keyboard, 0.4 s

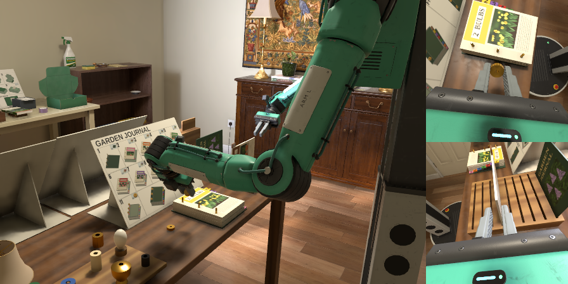R 217 441 1626, -47 47 -74, -85 0 53, 17. L -66 487 1084, 31 78 55, 87 1 -50, 24. Base. Camera 612, 1 29 96, 100 -3 0

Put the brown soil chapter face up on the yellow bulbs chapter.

R> a3 f3 s4 L> x23
